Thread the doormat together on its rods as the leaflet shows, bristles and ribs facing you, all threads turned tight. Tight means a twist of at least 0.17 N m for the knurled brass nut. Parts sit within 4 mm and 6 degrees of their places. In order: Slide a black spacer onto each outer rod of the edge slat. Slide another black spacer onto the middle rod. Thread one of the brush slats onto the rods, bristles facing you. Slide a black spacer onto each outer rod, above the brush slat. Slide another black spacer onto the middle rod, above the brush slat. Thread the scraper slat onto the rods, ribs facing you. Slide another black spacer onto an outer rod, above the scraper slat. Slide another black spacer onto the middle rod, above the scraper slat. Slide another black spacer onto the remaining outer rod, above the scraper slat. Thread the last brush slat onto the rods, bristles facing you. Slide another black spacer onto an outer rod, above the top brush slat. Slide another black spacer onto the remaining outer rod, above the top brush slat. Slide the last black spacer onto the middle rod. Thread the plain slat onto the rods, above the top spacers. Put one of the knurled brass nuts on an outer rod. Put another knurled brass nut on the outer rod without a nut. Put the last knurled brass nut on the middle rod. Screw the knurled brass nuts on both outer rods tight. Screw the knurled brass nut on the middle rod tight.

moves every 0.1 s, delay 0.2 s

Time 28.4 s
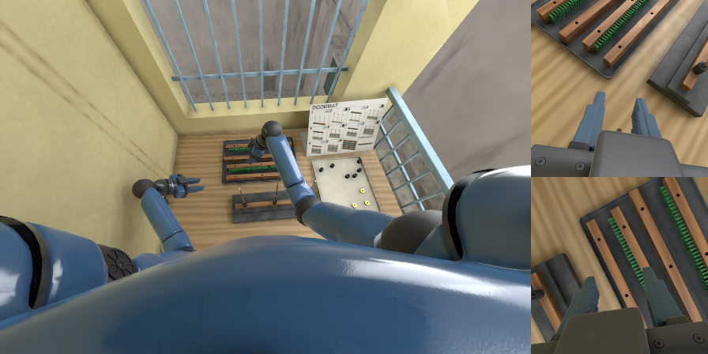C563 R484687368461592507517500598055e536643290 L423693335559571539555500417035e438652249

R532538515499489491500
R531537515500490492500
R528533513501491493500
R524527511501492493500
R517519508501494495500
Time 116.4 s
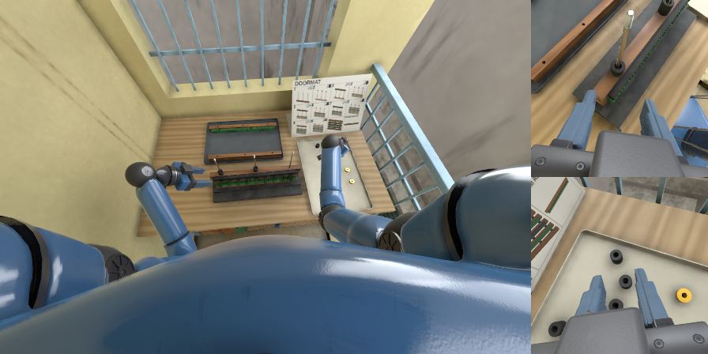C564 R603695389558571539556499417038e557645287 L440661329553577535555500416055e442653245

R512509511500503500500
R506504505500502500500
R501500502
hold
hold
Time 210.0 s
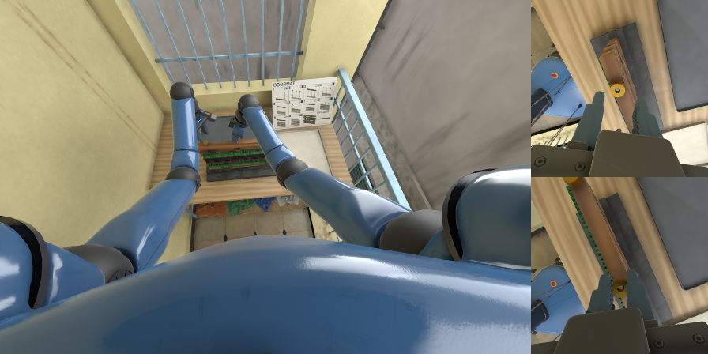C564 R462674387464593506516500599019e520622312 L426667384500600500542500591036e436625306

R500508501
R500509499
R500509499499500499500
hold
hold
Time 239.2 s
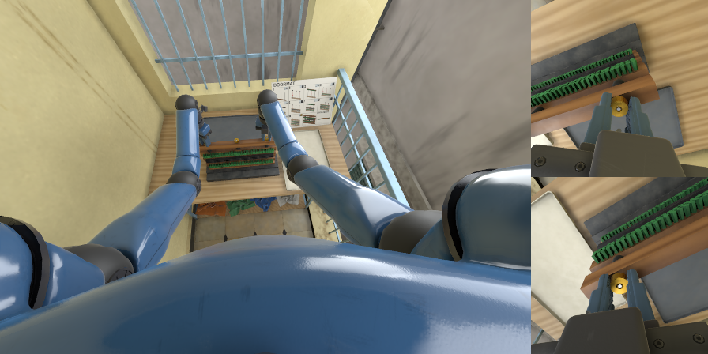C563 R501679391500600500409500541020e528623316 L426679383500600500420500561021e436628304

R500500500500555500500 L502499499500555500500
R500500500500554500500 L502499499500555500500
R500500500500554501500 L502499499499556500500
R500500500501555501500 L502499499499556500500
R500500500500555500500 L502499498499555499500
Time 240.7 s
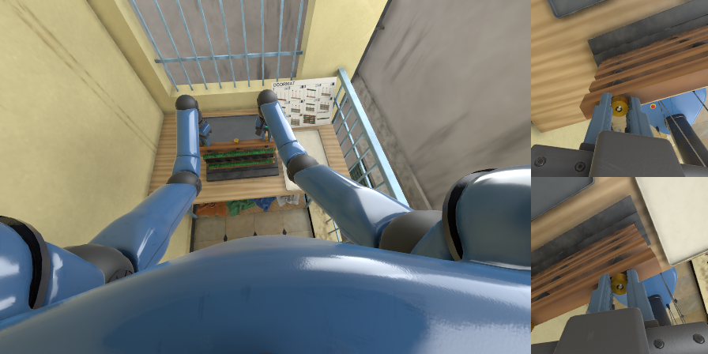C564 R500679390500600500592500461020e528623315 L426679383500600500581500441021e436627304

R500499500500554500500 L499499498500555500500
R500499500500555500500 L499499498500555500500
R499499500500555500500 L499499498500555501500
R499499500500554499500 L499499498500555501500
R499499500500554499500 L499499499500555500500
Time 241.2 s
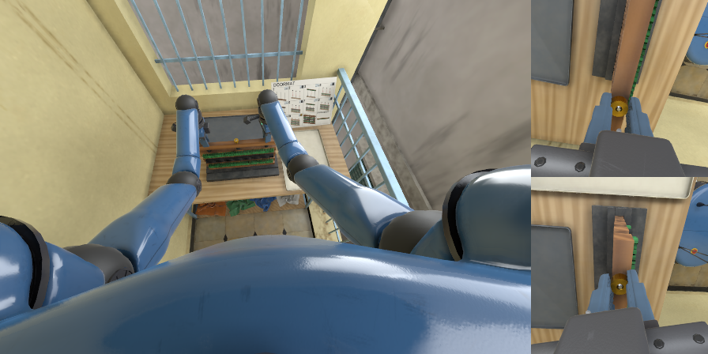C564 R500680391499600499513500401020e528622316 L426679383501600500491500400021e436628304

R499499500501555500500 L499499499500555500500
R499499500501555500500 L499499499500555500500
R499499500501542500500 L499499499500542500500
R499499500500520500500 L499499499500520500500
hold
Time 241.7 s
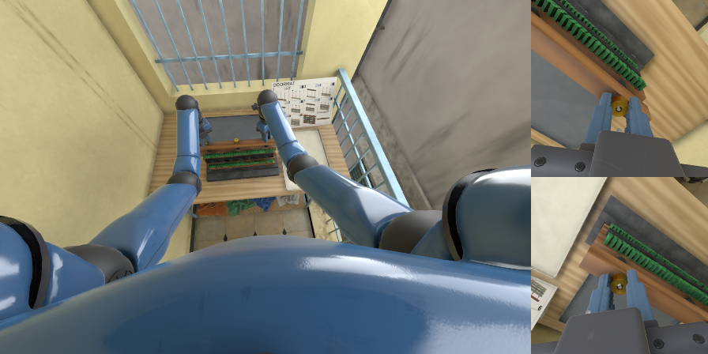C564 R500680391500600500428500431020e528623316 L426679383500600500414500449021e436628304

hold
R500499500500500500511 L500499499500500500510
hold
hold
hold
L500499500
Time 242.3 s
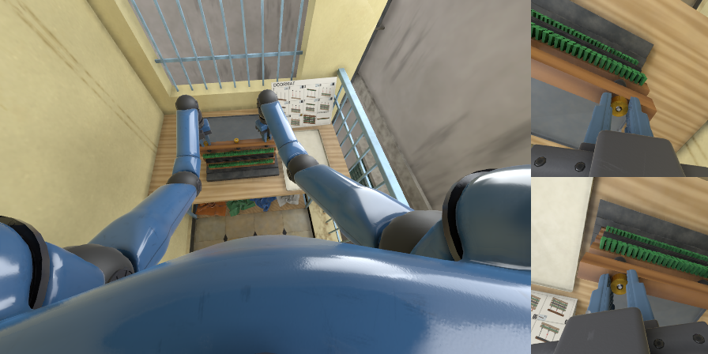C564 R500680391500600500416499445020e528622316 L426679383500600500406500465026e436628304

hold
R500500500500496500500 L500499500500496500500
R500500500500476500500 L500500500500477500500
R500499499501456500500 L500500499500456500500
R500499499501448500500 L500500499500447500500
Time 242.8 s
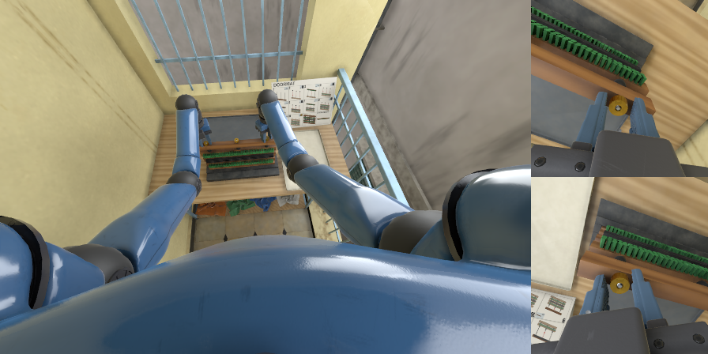C563 R500679391500600500426499433031e528622316 L426679383500600500413500451031e436627304

R500500499500446500500 L500499499500446500500
R500500500500446500500 L500499500500446500500
R500500500500446500500 L500500500500445500500
R500499500500445500500 L500500500500445500500
R500499500500445500500 L501500500500446500500
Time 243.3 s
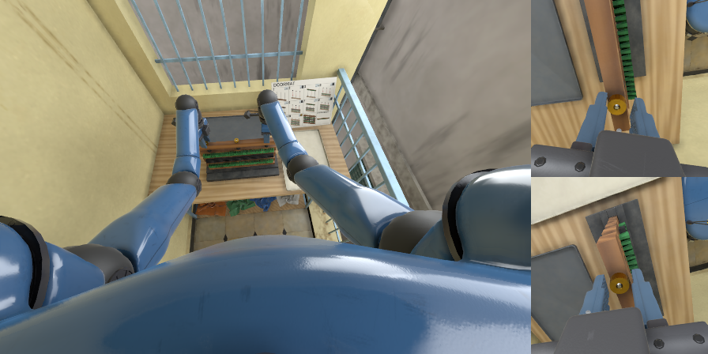C563 R500680391500600500518500402031e528622316 L426679383500600500496500400031e436628304

R500499500500446500500 L501499500500446500500
R500500499500446500500 L500499499500445500500
R500500499500446500500 L500499499500445500500
R500500500500445500500 L500500500500446500500
R500499500500445500500 L500500500500446500500
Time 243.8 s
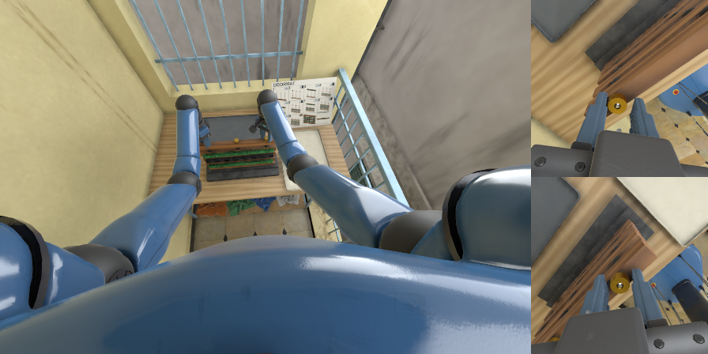C563 R500679391500600500594500466031e528622316 L426678383500600500584500446031e436628304

R500499500500446500500 L500500500500445500500
R501500500500446500500 L500499500500445499500
R501500500500446500500 L500499500500446499500
R500500499500446500500 L500499499500446500500
R499499499501446500500 L500500499500446500500
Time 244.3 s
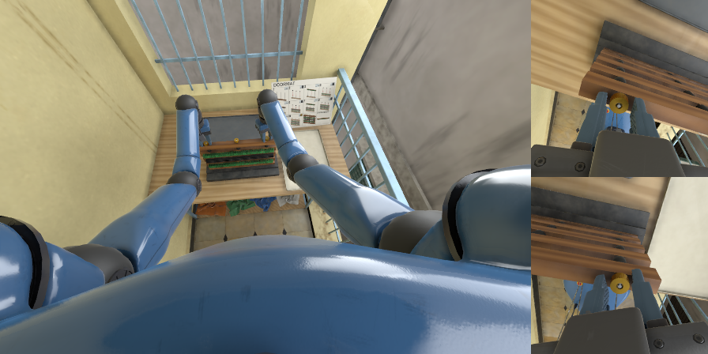C563 R501679391500600500577500564031e528622316 L426678383500600500589500545031e436628304

R500499499501446500500 L500500500500446500500
R500500500500446499500 L500500500500445500500
R500500500500445499500 L500499500500445500500
R500499500500445500500 L500500500500446500500
R501500500500446500500 L500500500500446500500
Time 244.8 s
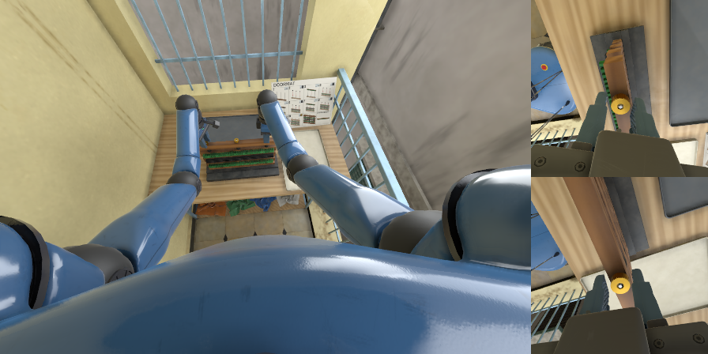C563 R500679391500600500485500599031e528622316 L426678383500600500506500600031e436628304

R500500500500446500500 L500500499500445500500
R500499499500446500500 L500499499500445500500
R500499499500446500500 L500499499500446500500
R500500500500446500500 L500499500500446500500
R500500500500449500500 L500500500500449500500
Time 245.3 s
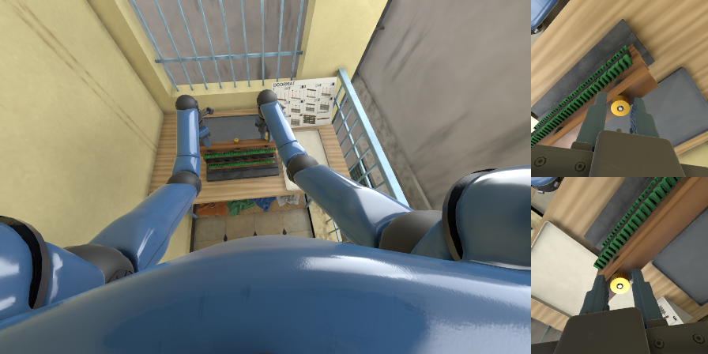C563 R500679391500600500407500537031e528623316 L426678383500600500417500556031e436628304

R500499500500468500500 L500500500500468500500
hold
hold
R500500500500500500469 L500499500500500500469
hold
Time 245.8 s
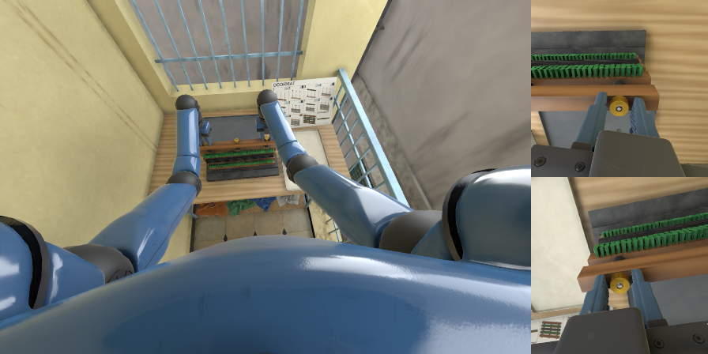C563 R500679391500600500401500489031e528622316 L426678383500600500401500510031e436627304

hold
L500500499
hold
hold
hold
hold
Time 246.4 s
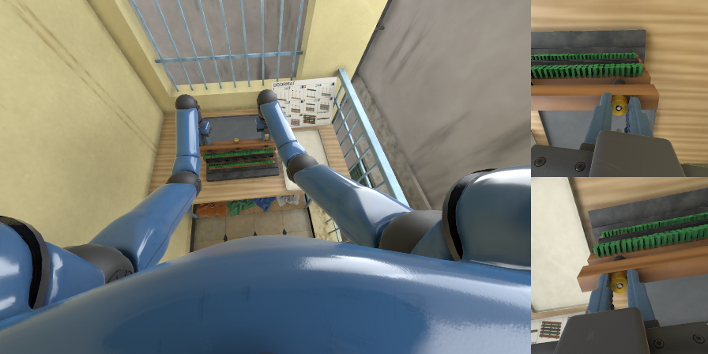C563 R500679391500600500401500489021e528622316 L426678383500600500401500510020e436627304

R500499499500523500500 L501500500500523500500
R500499499500546500500 L501500500500546500500
R500499500500553500500 L501500500500553500500
R500499500500553500500 L501500500500554500500
R500499500500553500500 L501500499500554500500
R499499500500553500500 L501500499500554500500
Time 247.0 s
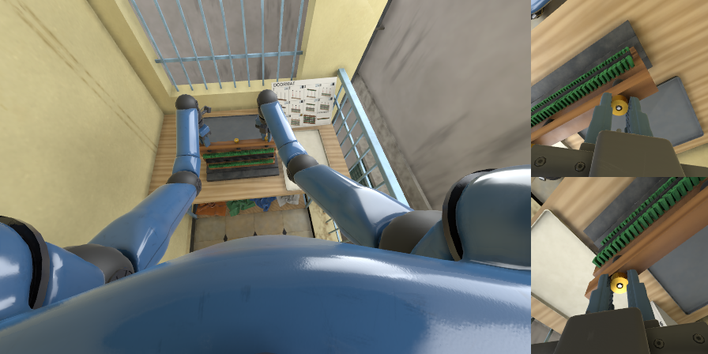C563 R501679391500600500414500551021e528622316 L426678383500600500427500568020e436627304

R499499500500554500500 L502500499500555499500
R500499500500554500500 L502500499500554499500
R500499500500553500500 L502500499500554499500
R499499500500553500500 L502500498500554500500
R499499500500554500500 L502500498500554500500
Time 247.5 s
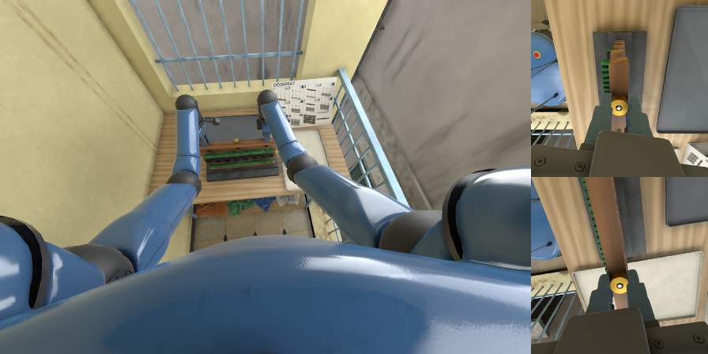C563 R501680391500600500509500600021e528623315 L426678383500600501530500595020e436627304

R500499501500554500500 L502500498499555500500
R500499501500553500500 L501500498499554500500
R500499501500554500500 L501500498499554500500
R500499501500554500500 L501500498499554500500
R500499501501554500500 L501500498499555500500
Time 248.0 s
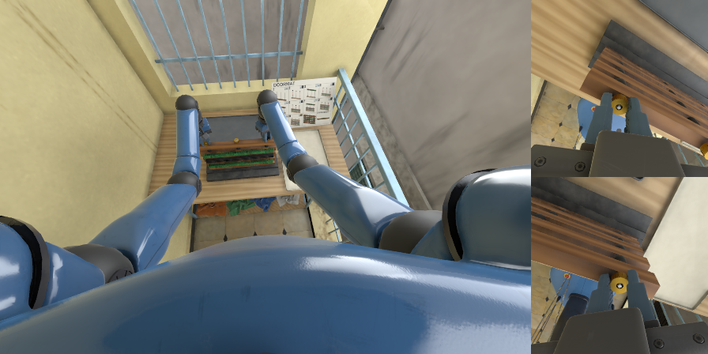C563 R501680391500600499590500544021e528622316 L426678383500600501597500524020e436628303

R500499501501554500500 L501500498499555500500
R500499501501553500500 L501500498499554500500
R500499501500554500500 L500500498499554500500
R500499501500554500500 L500499498499554500500
R500499500500554500500 L500499498499555500500
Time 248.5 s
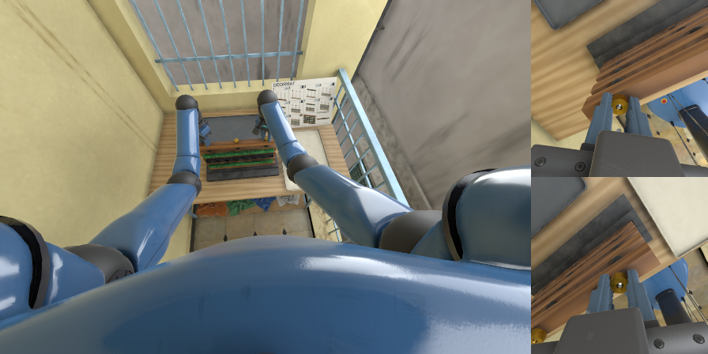C563 R500680391500600499585500447021e528622316 L426679383500600501571500429020e436628304

R499499499501552500500 L500499498499554500500
R499499500500546499500 L500499498500546500500
R499499500500539500500 L501499499500539500500
R499499500501536500500 L501500499499537500500
R499499500501535500500 L500500498499535500500
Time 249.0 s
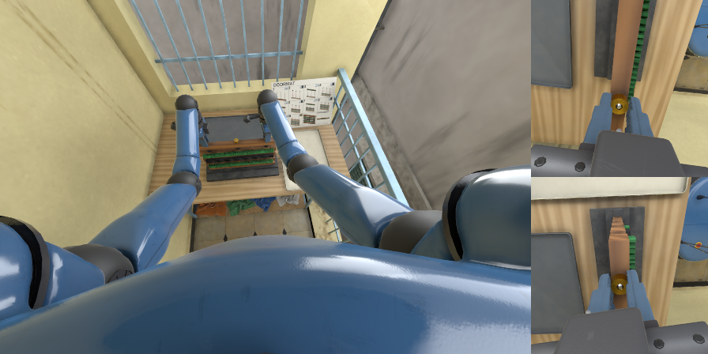C563 R501680391500600499511499401020e528622316 L426678383500600500489500401021e436628304

R499499500500536500500 L500500499500534500500
R500499501500536500500 L500500499500534500500
R500499500500535500500 L500500499500535500500
R500499500500534500500 L500500499500536500500
R500499500500534500500 L500499499500536500500
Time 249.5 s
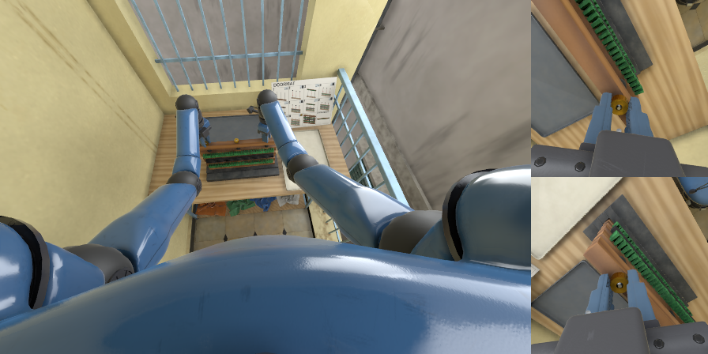C563 R500680391500600500448500414021e528622316 L426679383500600500431500428021e436627304

R501499500500532500500 L499499499500532500500
R501499499500521500500 L499499500500520500500
R500499499
hold
hold
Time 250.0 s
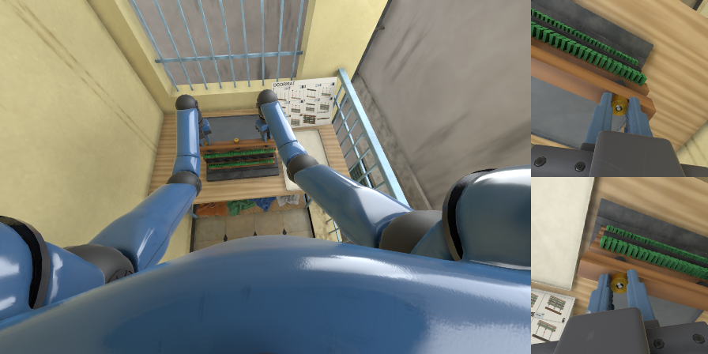C564 R500680391500600500418500443021e528622316 L426679383500600500406500465020e436627304

hold
R500499499500501500500
hold
R500498499
hold
hold
R500498499500501500513 L500499499500500500515
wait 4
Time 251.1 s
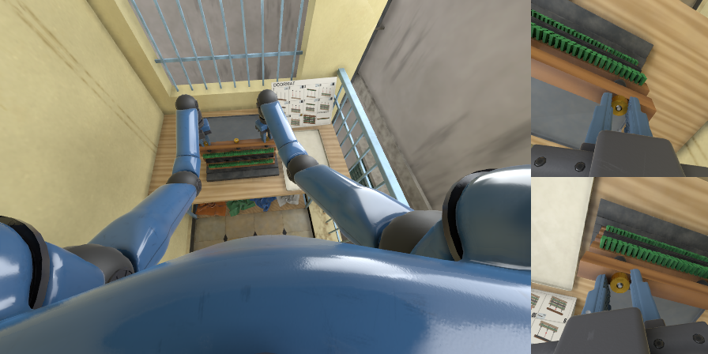C564 R500679391500600500417500444034e528622316 L426679383500600500406500465023e436627304

hold
L500500500500488500500
L500500500500467500500
L500500500500452500500
L500500499500448500500
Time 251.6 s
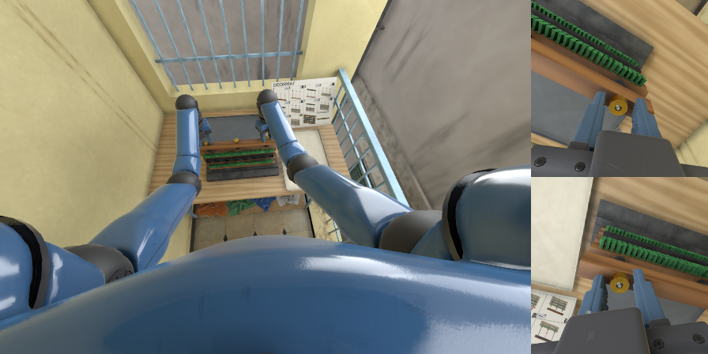C564 R500679391500600500417500444034e528622316 L426678383500600500417500444035e436627304

L500500499500447500500
L500500499500447500500
L500499500500447500500
L501499500500448500500
L501499500500448500500
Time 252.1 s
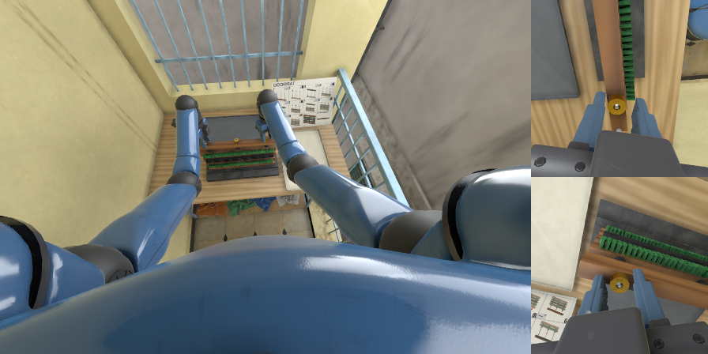C563 R500679391500600500417500444034e528622316 L426679383500600500502500400035e436628304

L500500500499447500500
L500500500499447500500
L500500500500448500500
L500500499500448500500
L500499499500447500500
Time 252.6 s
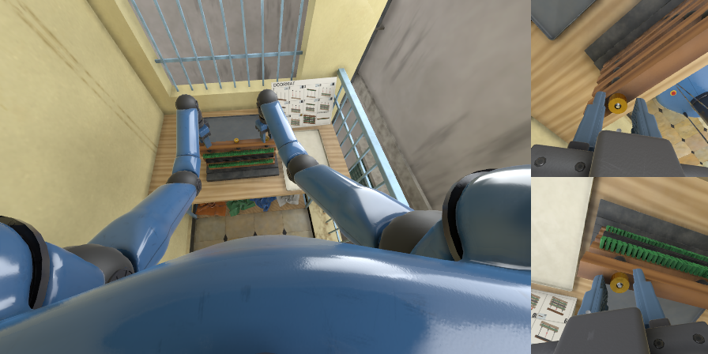C563 R500679391500600500417500444034e528622316 L426679383500600500585500448035e436627304

L500499500500447500500
L500500500500447500500
L500500500500460500500
L500500499500481500500
hold
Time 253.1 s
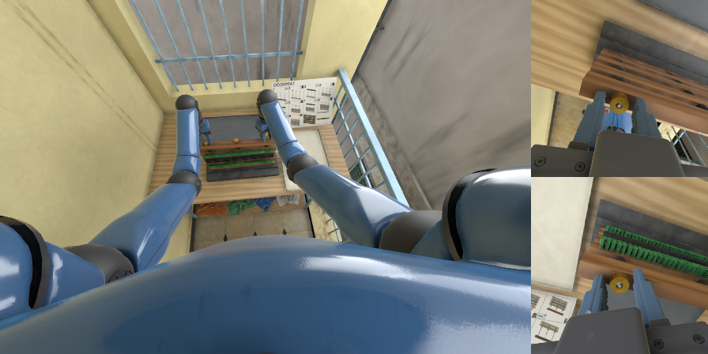C563 R500679391500600500417500444034e528622316 L426679383500600500593500538035e436627304

hold
L500499500
L500499500500500500466
hold
hold
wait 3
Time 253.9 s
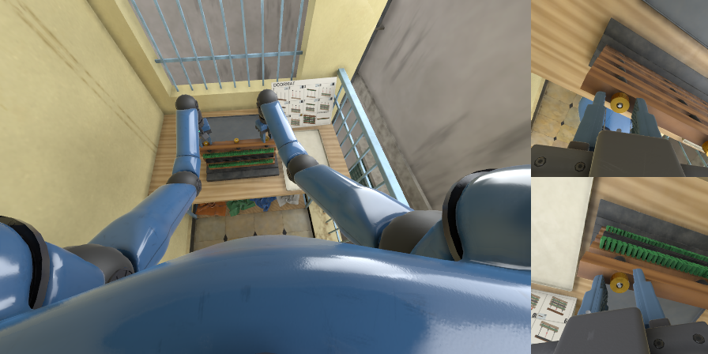C563 R500679391500600500417500444034e528622316 L426678383500600500591500542035e436627304

hold
hold
L500500500500507500500
L500500500500519500500
L500500499500527500500
L500500499500531500500
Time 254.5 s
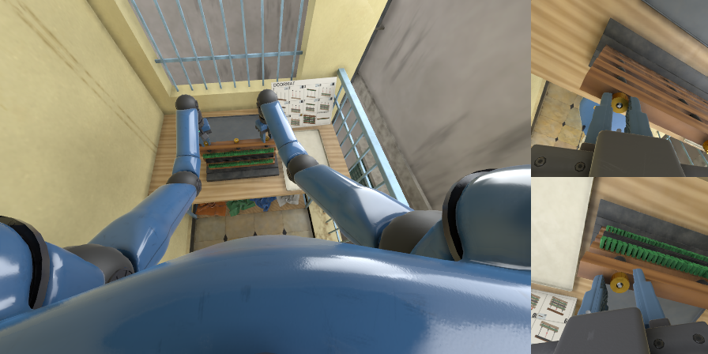C563 R500679391500600500417500444034e528622316 L426679383500600500594500534020e436627304

L500500500500532500500
L500500500500531500500
L501499500500524500500
L501499500500512500500
hold
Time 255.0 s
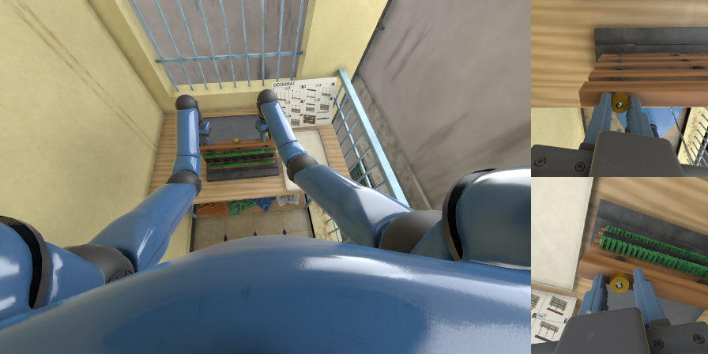C563 R500679391500600500417500444034e528622316 L426679383500600500598500480021e436627304

hold
L501499499500500500514
hold
hold
hold
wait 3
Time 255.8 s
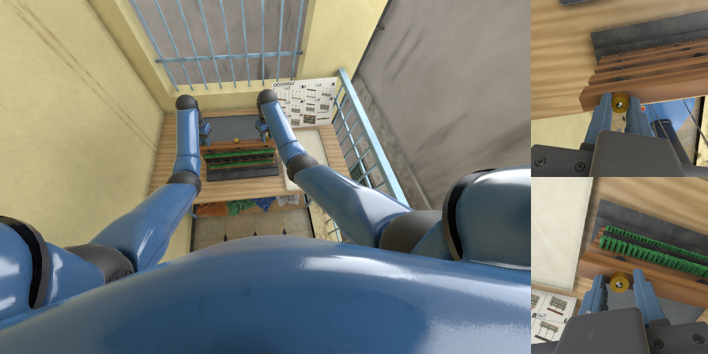C564 R500679391500600500417500444034e528622316 L426679383500600500597500474021e436627304

L500500500
hold
hold
hold
hold
L500499500500500500466
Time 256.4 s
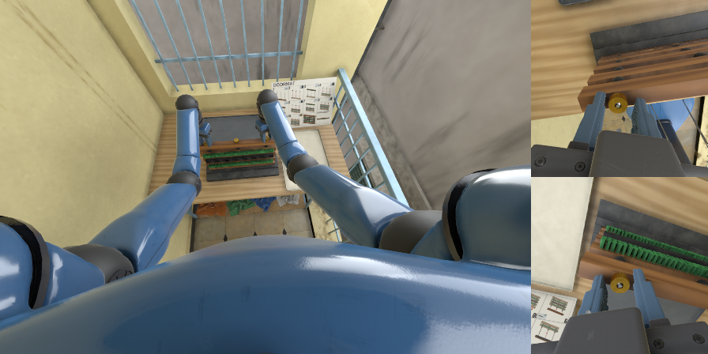C563 R500679391500600500417500444034e528622316 L426679383500600500597500474034e436627304

hold
hold
L500500499
hold
hold
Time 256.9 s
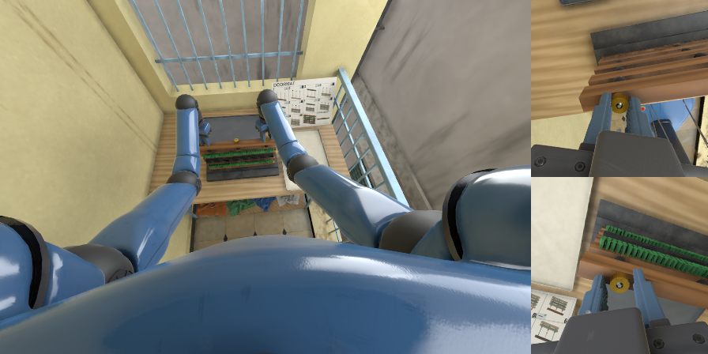C563 R500679391500600500417500444034e528622316 L426678383500600500597500474021e436627304

L501500499500504500500
L501500499500523500500
L501500500500543500500
L501500500500552499500
L501500500500555500500
